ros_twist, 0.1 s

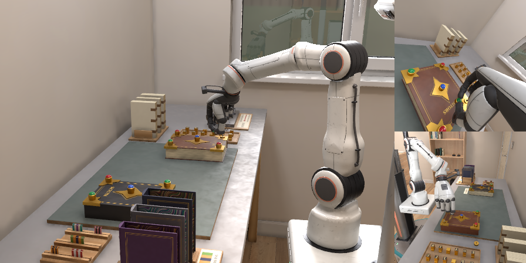R 457 -401 896, 3 -2 -100, 41 -91 3, 4, tips 24 47 155, 28 80 158, 10 64 91, -14 60 81, -31 59 74. Base. Camera 297 1259 1423, 13 -95 -30, -99 -14 1

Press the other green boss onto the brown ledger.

twist: {linear: {x: -0.060, y: -0.146, z: -0.013}, angular: {x: -0.05, y: -0.01, z: -0.20}}
gripper: {position: 0.001}
thumb: {thumb_x: 0.000, thumb_y: 0.000, thumb_z: 0.000}
index: {index_x: 0.000, index_y: 0.000, index_z: 0.000}
middle: {middle_x: 0.000, middle_y: 0.000, middle_z: 0.000}
ring: {ring_x: 0.000, ring_y: 0.000, ring_z: 0.000}
little: {little_x: 0.000, little_y: 0.000, little_z: 0.000}
cmd_vel: {linear: {x: 0.000, y: 0.000}, angular: {z: 0.00}}
